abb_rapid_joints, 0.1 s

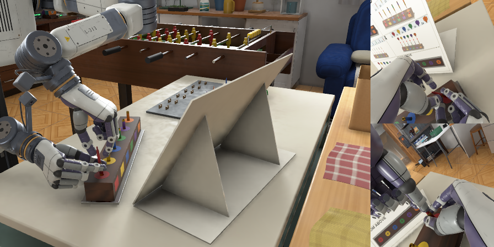R joints 2 12 -36 109 -36 -37 128, 549 -11 73, 62 74 -27, 76 -65 0, 0, tips 15 38 124, 16 54 126, 6 44 67, -10 41 59, -21 41 54. L joints 83 9 -98 93 51 -99 119, 550 -9 110, 1 -1 -100, -82 -57 0, 4, tips 15 -33 124, 15 -61 125, 7 -44 75, -10 -41 66, -22 -39 59. Torso joints 655. Base. Camera 1098 -398 448, -58 71 -40, 78 63 0
T_ROB_R: MoveAbsJ [1.7,12.1,-35.8,108.7,-36.2,-36.9,127.6], vmax, fine, tool0;
T_ROB_R: g_MoveTo 0.0;
T_ROB_R: Set_thumb [15.3,37.8,124.3];
T_ROB_R: Set_index [16.3,53.9,125.8];
T_ROB_R: Set_middle [6.5,43.6,66.8];
T_ROB_R: Set_ring [-10.1,41.4,58.9];
T_ROB_R: Set_little [-21.2,40.7,53.7];
T_ROB_L: MoveAbsJ [83.5,9.1,-97.9,92.9,50.6,-99.5,119.5], vmax, fine, tool0;
T_ROB_L: g_MoveTo 4.0;
T_ROB_L: Set_thumb [14.6,-33.2,124.1];
T_ROB_L: Set_index [15.5,-60.8,125.1];
T_ROB_L: Set_middle [6.5,-43.6,74.6];
T_ROB_L: Set_ring [-9.6,-40.5,66.0];
T_ROB_L: Set_little [-21.6,-39.4,59.4];
Set_torso [655.4];
Set_base [0.0,0.0,0.0];

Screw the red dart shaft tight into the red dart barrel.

T_ROB_R: MoveAbsJ [1.7,12.1,-35.8,108.5,-36.2,-36.4,127.9], vmax, fine, tool0;
T_ROB_R: Set_thumb [15.2,43.5,122.7];
T_ROB_R: Set_index [17.2,47.9,123.8];
T_ROB_R: Set_middle [6.5,44.1,66.5];
T_ROB_R: Set_ring [-10.2,41.5,58.5];
T_ROB_R: Set_little [-20.7,40.8,53.9];
T_ROB_L: MoveAbsJ [84.2,0.6,-98.6,78.5,62.9,-109.9,140.8], vmax, fine, tool0;
T_ROB_L: g_MoveTo 3.9;
T_ROB_L: Set_thumb [14.7,-33.6,124.1];
T_ROB_L: Set_index [15.2,-60.6,125.1];
T_ROB_L: Set_middle [6.5,-43.6,74.7];
T_ROB_L: Set_ring [-9.6,-40.6,66.2];
T_ROB_L: Set_little [-21.5,-39.5,59.0];
